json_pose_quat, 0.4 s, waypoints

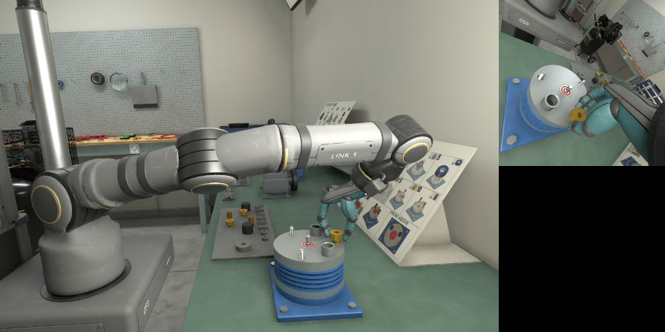R 538 22 118, 0 0 -100, -66 75 0, 22, tips 12 23 104, 20 57 105, 5 57 105. Base. Camera 360 -504 368, 2 98 -20, 100 -3 -4
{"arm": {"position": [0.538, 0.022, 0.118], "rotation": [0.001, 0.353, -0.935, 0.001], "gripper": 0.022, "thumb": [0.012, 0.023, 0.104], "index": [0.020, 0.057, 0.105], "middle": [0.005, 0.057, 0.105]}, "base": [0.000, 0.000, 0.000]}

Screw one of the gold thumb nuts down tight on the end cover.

{"arm": {"position": [0.538, 0.022, 0.119], "rotation": [0.003, -0.077, -0.997, 0.003], "gripper": 0.006, "thumb": [0.014, 0.037, 0.101], "index": [0.019, 0.052, 0.104], "middle": [0.005, 0.049, 0.102]}}
